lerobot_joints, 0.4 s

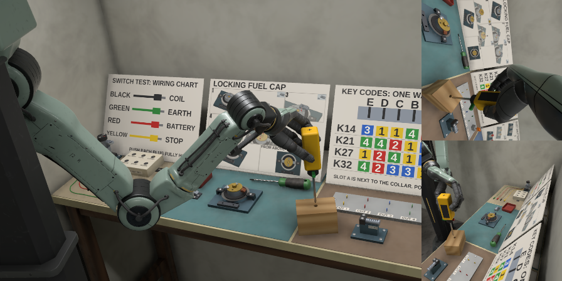R joints 75 23 107 30 -87 -82, 335 -584 240, 5 -62 -78, 100 8 0, 36, tips 18 29 148, 27 83 150, 5 84 150, -16 84 146. Torso joints 705. Camera -899 -640 949, 86 21 -46, 15 -98 -16
{"j1.pos": 75.3, "j2.pos": 23.3, "j3.pos": 107.1, "j4.pos": 30.4, "j5.pos": -87.0, "j6.pos": -82.5, "grip.pos": 31, "thumb_x.pos": 17.6, "thumb_y.pos": 28.7, "thumb_z.pos": 148.2, "index_x.pos": 26.8, "index_y.pos": 83.2, "index_z.pos": 149.7, "middle_x.pos": 5.1, "middle_y.pos": 84.0, "middle_z.pos": 149.6, "ring_x.pos": -15.7, "ring_y.pos": 84.3, "ring_z.pos": 145.7, "t1.pos": 704.9}

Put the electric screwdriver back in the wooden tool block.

{"j1.pos": 75.2, "j2.pos": 21.5, "j3.pos": 106.0, "j4.pos": 30.5, "j5.pos": -83.6, "j6.pos": -82.7, "grip.pos": 18, "thumb_x.pos": 17.7, "thumb_y.pos": 62.7, "thumb_z.pos": 137.3, "index_x.pos": 26.6, "index_y.pos": 64.2, "index_z.pos": 144.5, "middle_x.pos": 5.1, "middle_y.pos": 73.7, "middle_z.pos": 146.4, "ring_x.pos": -15.5, "ring_y.pos": 79.4, "ring_z.pos": 144.5, "t1.pos": 704.9}
